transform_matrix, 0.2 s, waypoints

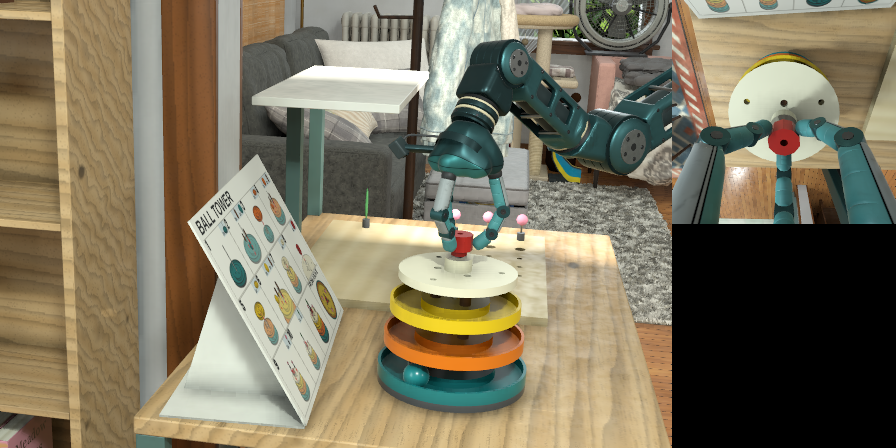R 508 435 214, 0 0 -100, -47 -88 0, 32, tips 0 -24 152, 21 12 152, -21 12 152. Base. Camera 431 1729 585, 18 -95 -27, -98 -20 3
matrix: 0.883 -0.470 0.002 0.508 -0.470 -0.883 0.002 0.435 0.001 -0.003 -1.000 0.214; gripper: 0.032; thumb: 0.000 -0.024 0.152; index: 0.021 0.012 0.152; middle: -0.021 0.012 0.152
base: 0.000 0.000 0.000

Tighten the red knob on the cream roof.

matrix: 0.990 -0.138 0.007 0.508 -0.138 -0.990 -0.005 0.435 0.007 0.004 -1.000 0.214; gripper: 0.035; thumb: 0.000 -0.027 0.152; index: 0.022 0.013 0.152; middle: -0.023 0.013 0.152
